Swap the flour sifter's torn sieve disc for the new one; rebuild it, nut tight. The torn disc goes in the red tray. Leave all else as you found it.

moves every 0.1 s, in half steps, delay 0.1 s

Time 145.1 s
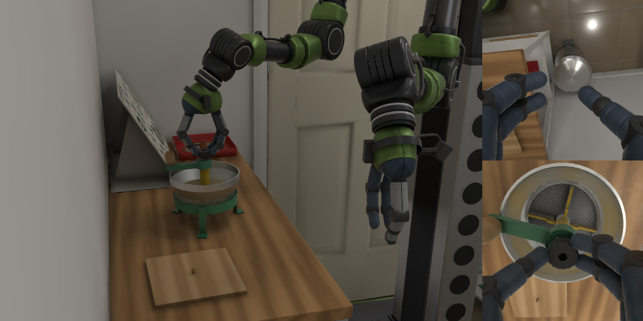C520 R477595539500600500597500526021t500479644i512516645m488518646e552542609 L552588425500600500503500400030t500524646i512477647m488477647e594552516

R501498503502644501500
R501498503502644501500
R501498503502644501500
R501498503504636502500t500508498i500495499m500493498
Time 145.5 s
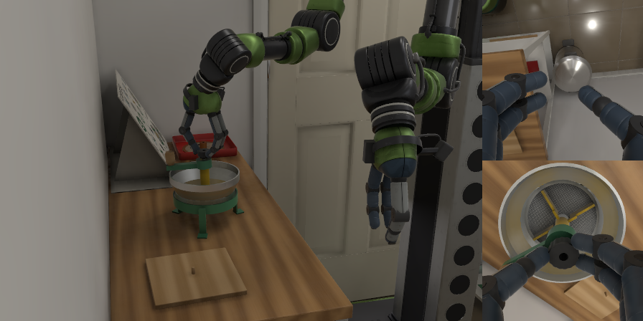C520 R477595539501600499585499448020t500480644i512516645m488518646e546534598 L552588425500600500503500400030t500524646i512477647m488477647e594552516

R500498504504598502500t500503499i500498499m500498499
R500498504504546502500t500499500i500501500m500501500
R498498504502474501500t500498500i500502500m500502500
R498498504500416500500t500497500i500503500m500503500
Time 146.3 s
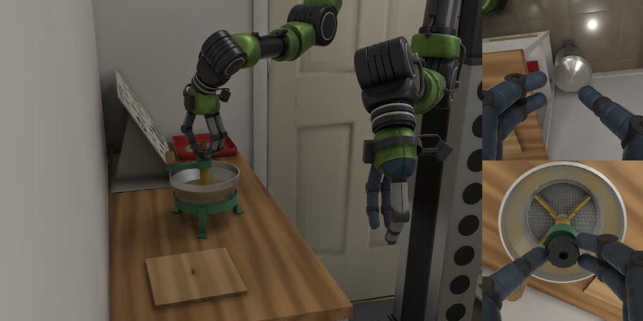C520 R477595539501600500584499445028t500476644i512520646m488522646e546533597 L552588425500600500503500400030t500524646i512477647m488477647e594552516

R501498503499358502500
R499498502498366504500t500498501i500498501m500496501
R499498502497404503500t500502499i500500499m500499499
Rt500507497i500497498m500497498
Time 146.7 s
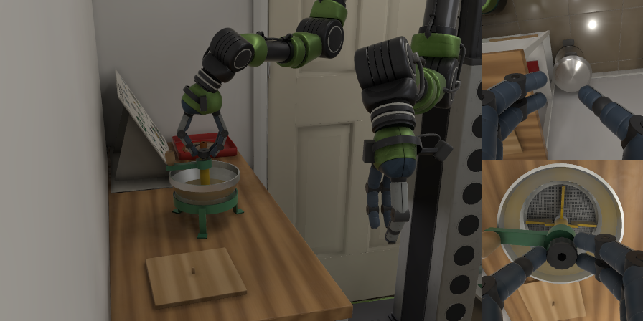C520 R477595539501600501597499524026t500476646i512519647m488520647e552542608 L552588425500600500503500400030t500524646i512477647m488477647e594552516

Rt500514496i500491497m500491497
R501498503t500509498i500494499m500494498
R501498503500500500500m500494498
Ri500495499
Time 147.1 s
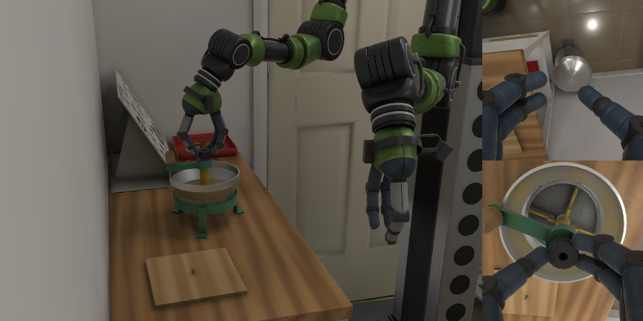C520 R477595539500600500589500545021t500479645i512517646m488518646e552543611 L552588425500600500503500400030t500524646i512477647m488477647e594552516

R503498503500524500500
R503498503500568500500
R503498503500610500500
R503498503502634501500t500509497m500494498
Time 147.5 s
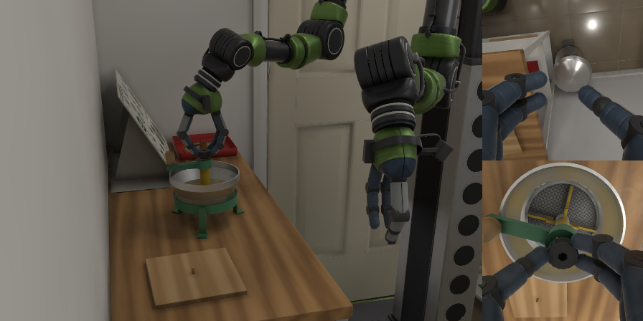C520 R477595539501600500597499525021t500479645i512516646m488518646e552543609 L552588425500600500503500400030t500524646i512477647m488477647e594552516

R501498503502642501500t500510497i500494498m500493498
R501498503502642501500t500511497i500493498m500492498
R501498503502642501500t500512496i500492497m500491497
R501498503502642501500t500511496
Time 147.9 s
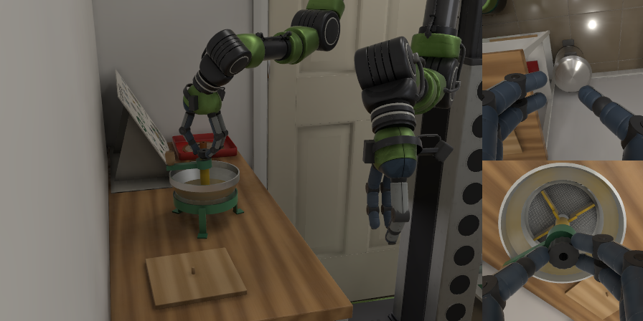C520 R477595539501600499585499447020t500480645i512517646m488518646e547535599 L552588425500600500503500400030t500524646i512477647m488477647e594552516

R501498503502618501500t500505499i500496499m500495499
R500498504502574501500t500499500i500500501m500500501
R500498504502508501500t500498500i500501500m500502500
R500498504501440498500t500497500i500502500m500503500
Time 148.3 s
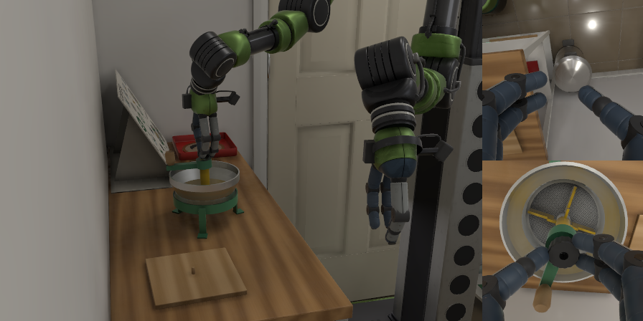C520 R477595539499600500539500408023t500479645i512518646m488519647e539522589 L552588425500600500503500400030t500524646i512477647m488477647e594552516

R501500503501392498500t500497500i500503499m500503499
R502498505500366500500
R502498505499360502500t500499500
R503498503499358502500i500503500m500502500
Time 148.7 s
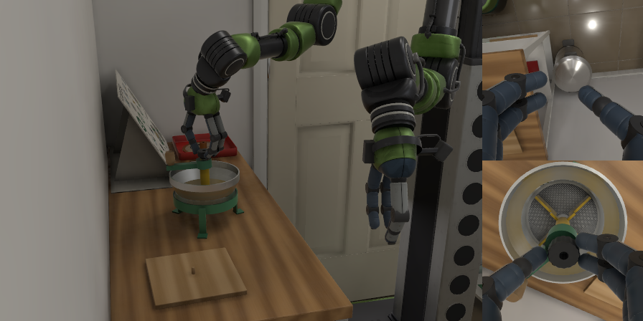C520 R477596539501600500584499445028t500476645i512521646m488522646e544531595 L552588425500600500503500400030t500524646i512477647m488477647e594552516

R501498503499358502500t500504501i500497501m500497501
R501498503499358502500i500497501
R499498502497384501500t500504500
R499498502497428501500t500502499i500500499m500500499
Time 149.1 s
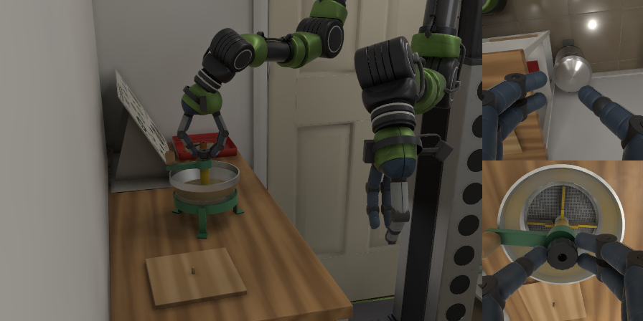C520 R477596540501600502597499524026t500477646i512520647m488521647e551541607 L552588425500600500503500400030t500524646i512477647m488477647e594552516

R501498503497494501500t500506498i500498499m500497499
R503498503497560501500t500510497i500495498m500494498
R504498502498608499500t500508497i500496499m500494498
R504498502500632500500t500508497i500496499
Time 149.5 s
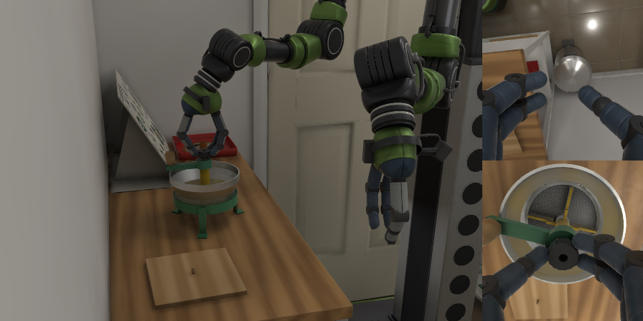C520 R477596540501600500597499525022t500479645i512517645m488519646e552542609 L552588425500600500503500400030t500524646i512477647m488477647e594552516

R502498501502642501500t500509497i500496499m500494498
R502498501501644503500t500510496i500495498m500493498
R501496503501644503500t500511496
R501496503501644503500t500512496i500493498m500491498
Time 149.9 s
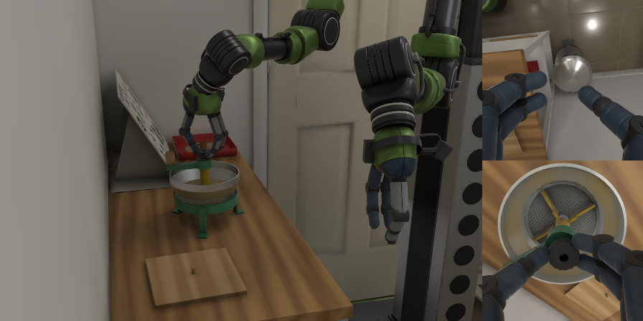C520 R477596540501600499585499447021t500480645i512517645m488519646e547535599 L552588425500600500503500400030t500524646i512477647m488477647e594552516

R501496503504618502500t500506498i500496499m500496499
R499496502504574502500t500499500i500500501m500499500
R499496502502508501500t500498500i500501500m500502500
R498496504500442500500t500497500i500503500m500503500
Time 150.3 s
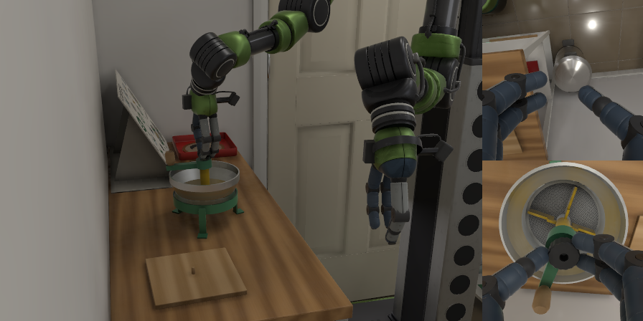C520 R477596539500600500540500408023t500479645i512518646m488519646e539522589 L552588425500600500503500400030t500524646i512477647m488477647e594552516

R500496504500394500500m500503500
R502498505500368500500
R504498506500360500500t500499500i500501500
R502498505499358502500
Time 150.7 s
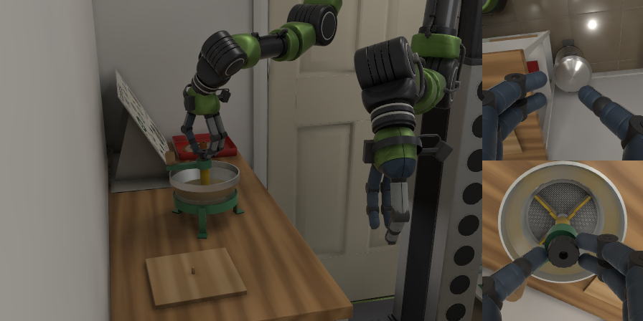C520 R477596539501600500584499445028t500476645i512520646m488522646e545531595 L552588425500600500503500400030t500524646i512477647m488477647e594552516

R500498504499358502500t500503501i500498501m500496500
R500498504499360502500
R499498502498384504500
R499498502497428503500t500501500i500500499m500500499
